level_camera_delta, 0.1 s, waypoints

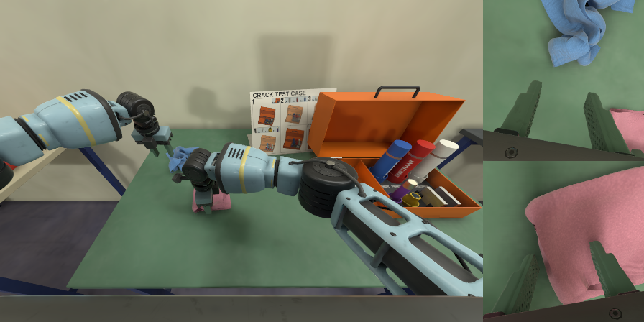R -120 523 318, -2 100 5, -9 -5 99, 56. L -303 414 472, -1 99 17, 100 1 -1, 47. Base. Head 0 44. Camera 548, 0 70 72, 100 0 0

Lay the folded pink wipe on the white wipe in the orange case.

R500508501 L500500500500500500500 B500500500 E500500
